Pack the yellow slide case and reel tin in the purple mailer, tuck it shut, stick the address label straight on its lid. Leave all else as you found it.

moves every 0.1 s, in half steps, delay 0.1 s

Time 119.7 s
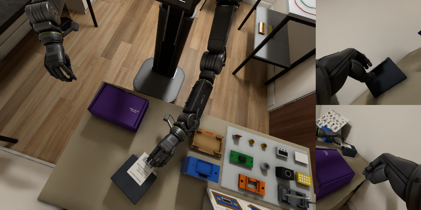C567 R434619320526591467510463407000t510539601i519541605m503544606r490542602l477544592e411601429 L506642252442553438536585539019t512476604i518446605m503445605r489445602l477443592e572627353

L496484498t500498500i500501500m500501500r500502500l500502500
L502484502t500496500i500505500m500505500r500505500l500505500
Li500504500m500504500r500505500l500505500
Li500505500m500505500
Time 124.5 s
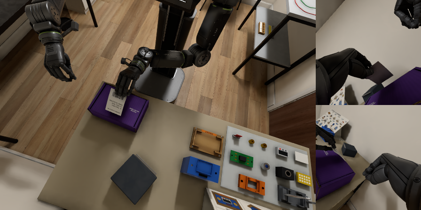C567 R434619320526591467510463408000t509538601i518540605m503544605r490542602l477544592e411601429 L475625309466542416516591539000t513467604i517455605m503454605r490458602l476457592e565642377

Rm501498500
R515500492502500504500 L502506502
R538504476507500507500 L502518502502498504500
R562510457511502513500 L504526500
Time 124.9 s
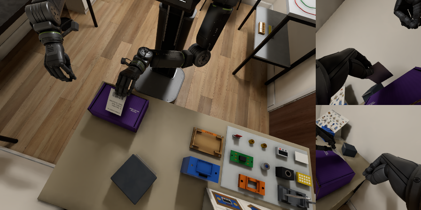C567 R434620320525591467510464407000t509538601i518540605m503544606r490542602l477544592e412601428 L475626310466542416516591539000t513467604i517455605m503454605r490458602l476457592e565642377

R582514441518504516500 L504524500502498504500
R593518434520504518500 L504520504
R599520433520504518500e557490393 L507522511
R600528439520504520500 L508528517
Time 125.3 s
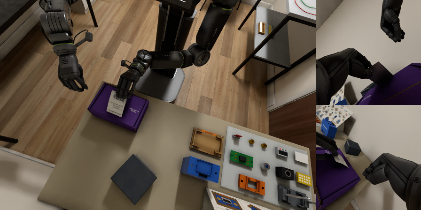C567 R447622310517596476511474404000t509538601i518540605m503544606r490542602l477544592e418602414 L475630310466542416513591540000t513467604i517455605m503454605r490458602l476457592e565643378

R599536449520504520500 L508530517t500501500
R592546460518504518500 L508532515
R581552469514502515500 L507534513
R560554479509502511500 L505528510i500499500
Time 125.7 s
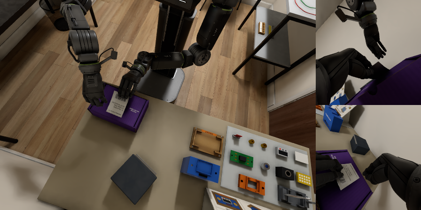C567 R464629301505599488511488401000t509538601i518540605m503544606r490542602l477544592e430601397 L476635312466542416513591540000t513467604i517455605m503454605r490458602l476457592e567644380

R537554490 L503516506t500498500i501500500
R518548498502500502500 Li500501500
R506538501 Lt500496499m500501500
R502522502 Lt500498499
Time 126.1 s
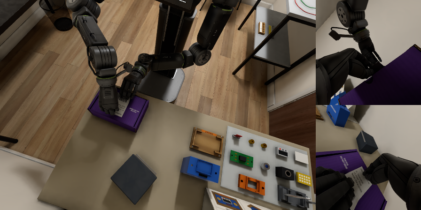C567 R472639298501600493511493401000t509538601i518540605m503544606r490542602l477544592e437604392 L477639313466542416513591540000t513467604i518455605m503454605r490458602l476457592e568645381

R500514504 Ll500501500
Rt500501500 Lt500499500
R500512504m499500500 Lt500499500
Rt500501499
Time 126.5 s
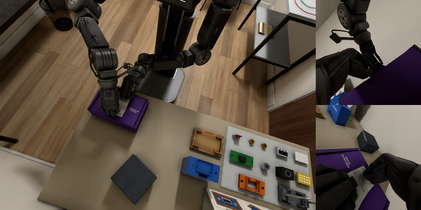C567 R472641298500600492511492401000t509537602i518540605m503543605r490542602l477544592e438604392 L477639313466542416513591540000t513466604i518455605m503454605r490458602l476458592e568645381

hold
Rt500500499 L500498500t500499500i500501500
L500496500t499500500i500501500
L500494498t500501500i500499500m500499500r500499500l500499500
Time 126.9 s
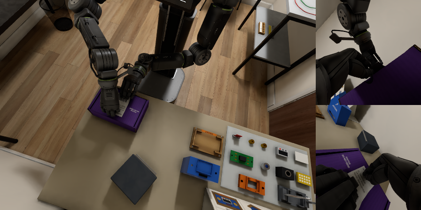C567 R472641298500600492512492401000t509537601i518539605m502543604r490542602l477544592e438605392 L477639313466542416513591540000t513466604i518455605m503454605r490458602l476458592e568645381

L500492498t500502500i500498500m500498500r500498500l500498500
L500492498t500501500i500499500m500499500r500499500l500499500
L500494500t500501500i500499500m500499500r500499500l500499500
L500496502t500507500i500493500m500494500r500493500l499493500
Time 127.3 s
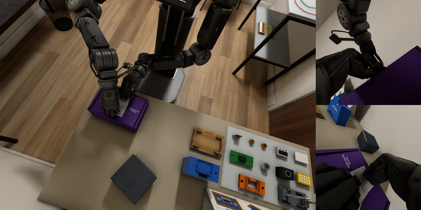C567 R472641298501600492512492401000t509537601i518539605m502543604r490542602l477544592e438605392 L477638313466542416513591540002t513468604i518454605m503453605r490457602l477457592e567645381

Rm500501501 L502496504t500509500l500490500
L503498506t500509500r500493500
R498508504 L503498508t500506499r500494500l500494500
L503498510r500496500l500496500
